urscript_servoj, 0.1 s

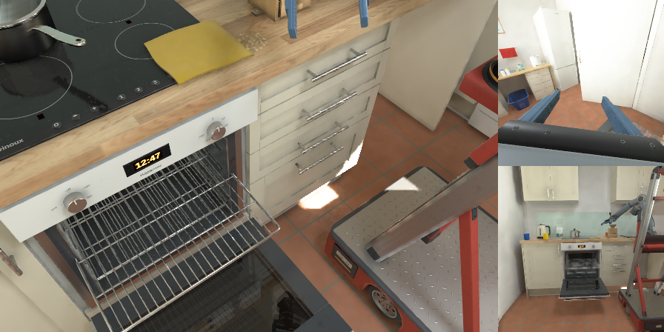R joints -41 10 113 71 90 71, 239 483 1128, -76 60 -27, 65 72 -25, 103. Torso joints 504. Camera -189 947 1515, 52 -37 -77, -59 -81 -1
servoj([-0.7182, 0.1677, 1.9675, 1.2418, 1.5769, 1.2371])
rq_move(49)
set_torso([0.504])

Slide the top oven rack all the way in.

servoj([-0.7749, 0.1192, 2.0421, 1.2621, 1.4122, 1.1574])
rq_move(89)
